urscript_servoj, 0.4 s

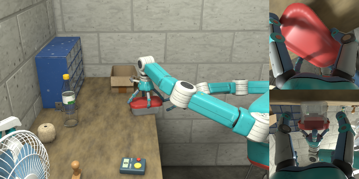R joints 86 10 -58 76 19 -26 5, 579 233 78, 53 84 -9, -57 43 70, 126, tips 0 -70 124, 70 0 124, 0 86 116, -86 0 116. L joints 110 51 -85 47 -75 99 -13, 634 322 63, 0 1 -100, 84 -54 -1, 90, tips 0 55 123, 91 0 113, 0 -49 123, -91 0 113. Torso joints 217. Camera -250 1271 744, 65 -63 -43, -70 -71 -1
servoj([1.5040, 0.1758, -1.0087, 1.3311, 0.3361, -0.4579, 0.0812]) # right
rq_move(0) # right
set_thumb([0.000, -0.070, 0.124]) # right
set_index([0.070, 0.000, 0.124]) # right
set_middle([0.000, 0.086, 0.116]) # right
set_ring([-0.086, 0.000, 0.116]) # right
servoj([1.9227, 0.8898, -1.4753, 0.8132, -1.3120, 1.7347, -0.2309]) # left
rq_move(72) # left
set_thumb([0.000, 0.055, 0.123]) # left
set_index([0.091, 0.000, 0.113]) # left
set_middle([0.000, -0.049, 0.123]) # left
set_ring([-0.091, 0.000, 0.113]) # left
set_torso([0.217])

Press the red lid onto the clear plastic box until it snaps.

servoj([1.4433, 0.2662, -0.9911, 1.5237, 0.3225, -0.5432, 0.0918]) # right
set_thumb([0.000, -0.073, 0.123]) # right
set_index([0.073, 0.000, 0.123]) # right
set_middle([0.000, 0.073, 0.123]) # right
set_ring([-0.073, 0.000, 0.123]) # right
servoj([1.9846, 0.9385, -1.4624, 0.7544, -1.3322, 1.8284, -0.5414]) # left
rq_move(102) # left
set_thumb([0.000, 0.019, 0.116]) # left
set_index([0.086, 0.000, 0.117]) # left
set_middle([0.000, 0.001, 0.104]) # left
set_ring([-0.086, 0.000, 0.117]) # left
